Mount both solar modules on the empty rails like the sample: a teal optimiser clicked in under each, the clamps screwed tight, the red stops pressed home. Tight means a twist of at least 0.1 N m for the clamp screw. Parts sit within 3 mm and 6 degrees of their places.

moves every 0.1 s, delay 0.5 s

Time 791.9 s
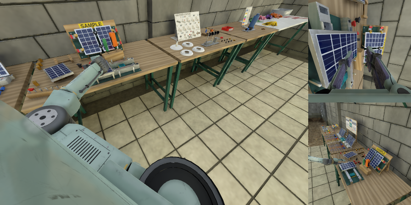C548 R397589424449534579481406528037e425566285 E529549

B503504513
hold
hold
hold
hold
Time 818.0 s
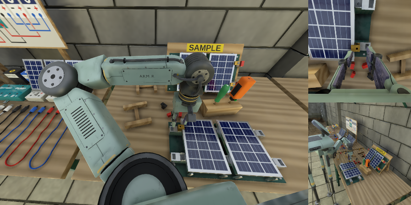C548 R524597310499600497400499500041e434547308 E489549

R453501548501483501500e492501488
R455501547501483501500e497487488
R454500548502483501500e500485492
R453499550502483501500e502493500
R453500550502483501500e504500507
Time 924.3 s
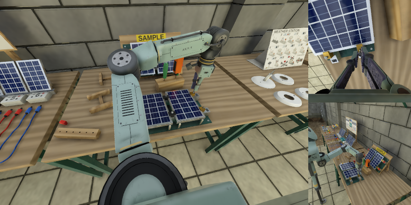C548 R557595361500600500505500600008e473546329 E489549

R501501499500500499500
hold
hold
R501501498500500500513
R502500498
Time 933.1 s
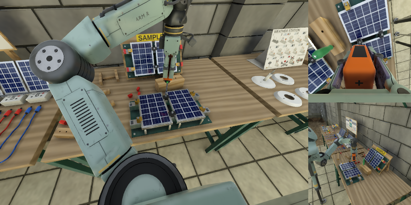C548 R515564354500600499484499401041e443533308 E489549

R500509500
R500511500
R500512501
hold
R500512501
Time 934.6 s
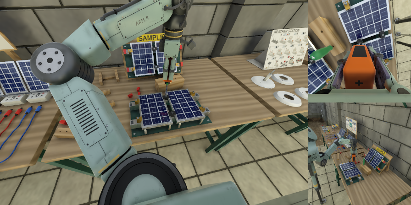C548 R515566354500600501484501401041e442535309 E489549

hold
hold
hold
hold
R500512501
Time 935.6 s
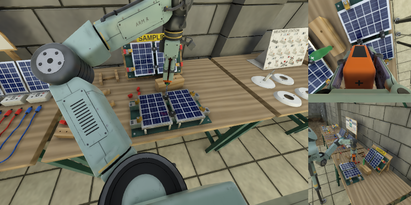C548 R515567354500600500484500401041e442535309 E489549

hold
R500511501
hold
hold
R500508501499501500500
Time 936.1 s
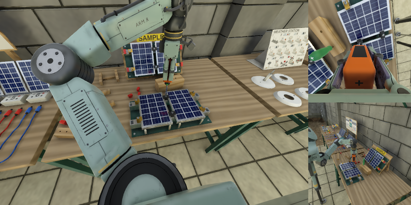C548 R515567354500600500485500401041e442535309 E489549

R500504501499499500500
R500500500499498500500
R499494500
R497486499500499500500
R493481498
R477484495500501500500e487495485
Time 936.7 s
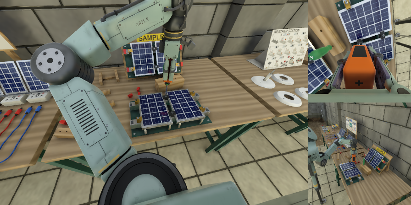C548 R515567354500600500487500401041e442535309 E489549

R459490492
R445495490500501500500
R442499488500502500500
R442501488
R446502489500502501500e474506466
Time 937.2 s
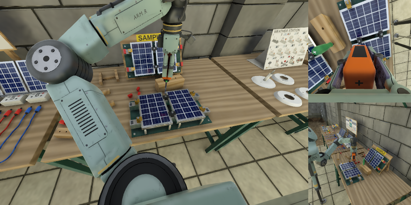C548 R512562353500600500488500401041e442533307 E489549

R458506492e481497466
R474508495e489498477
R487506498e494501490
R494502499e497502497
Re499500499
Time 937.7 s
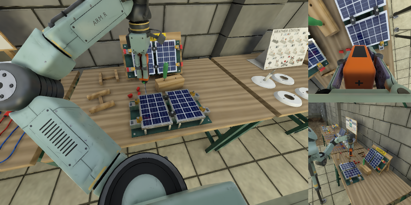C548 R483561348501600500486500401041e426539293 E489549

hold
hold
R500500500
hold
hold
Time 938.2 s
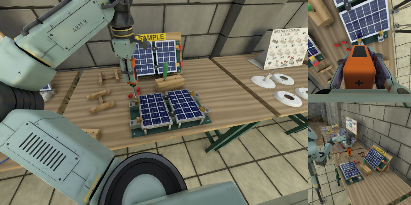C548 R473564346500600500485500401041e420539283 E489549

hold
R500502500
R500504499500501499500
R500505499
R500504500
R500504500
R500504500
R500507500
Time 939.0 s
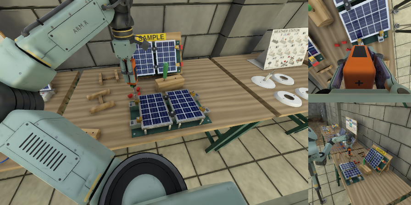C548 R473565346500600500485500401041e420539283 E489549

R500509500
R500511500499500500500
R500512501
hold
R500513501
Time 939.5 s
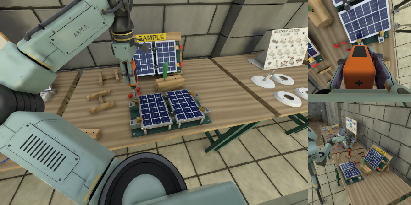C548 R473566346501600500484500401041e419541283 E489549

hold
hold
hold
hold
hold
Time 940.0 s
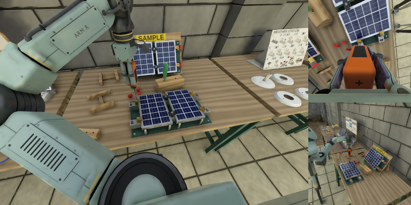C548 R473566346500600500484500401041e419541283 E489549

hold
R499512501
hold
R500512501
R500512501
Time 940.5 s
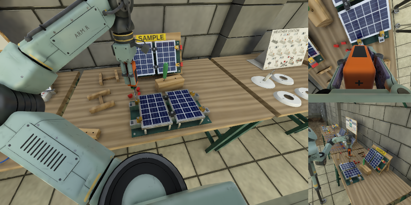C548 R473567346500600501484501401041e419541283 E489549

hold
hold
hold
hold
R500512500
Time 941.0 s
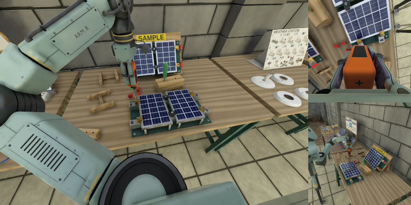C548 R473567346500600500484500401041e418542283 E489549

hold
hold
R499512501
hold
hold
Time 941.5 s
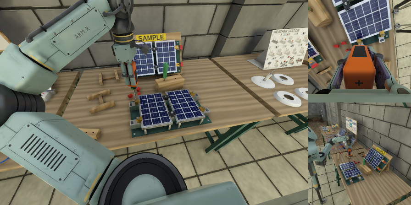C548 R473567346500600500484501401041e418542283 E489549

hold
hold
hold
hold
R500511501499502500500
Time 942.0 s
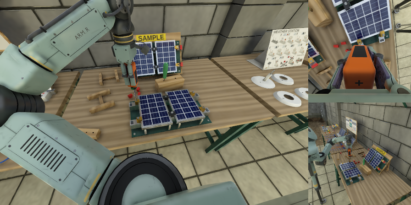C548 R473568346500600501484501401041e418542283 E489549

R500508501499500500500
R500504501499499500500
R500499501499498500500
R500494500
R500486497500499500500
R501480491
R505484475500501500500e498491484
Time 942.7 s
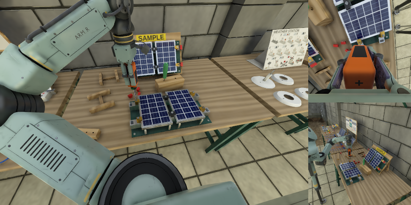C548 R473568346500600501486501401041e418542283 E489549

R508491458500502500500e492494474
R510496448500502500500e489499470
R511500446499502500500e489502470
R508506458499502500500
R505509473
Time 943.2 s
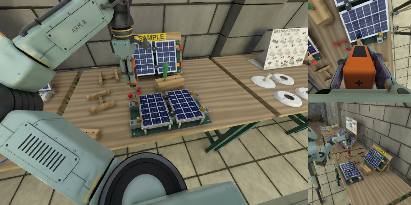C548 R473563344500600500488500401041e419539282 E489549

R503507486
R501503494
hold
hold
hold
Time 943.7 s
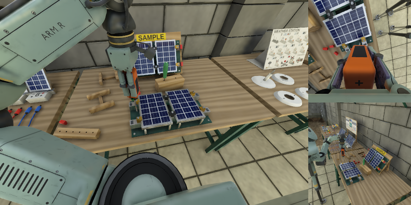C548 R478561320500600501485501401041e414538268 E489549

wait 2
R501503500
R501506500
R500505500
R500504500
R500504500
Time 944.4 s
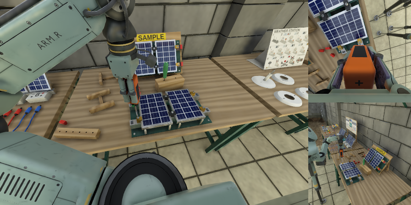C548 R478563316500600500485500401041e413539266 E489549

R500504500
R500506500
R500508500
R500510500
R500512500
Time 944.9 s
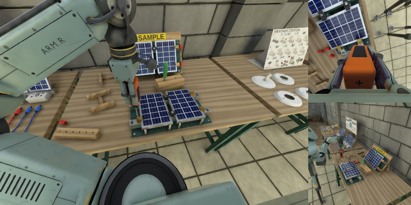C548 R479566316500600500485500401041e413540266 E489549

hold
hold
hold
R500512501
hold
